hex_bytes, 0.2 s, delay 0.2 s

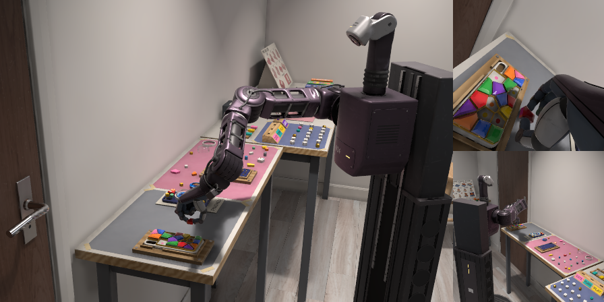R -79 621 1142, 0 100 1, -92 0 38, 6, tips 14 25 91, 15 50 92, 5 36 60, -8 34 54, -18 33 48. Base. Camera 1500, 1 34 94, 100 -3 0

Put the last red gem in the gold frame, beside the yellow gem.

7F28097FE800800800F4280080080080080080080080080080080080080080080080880E801
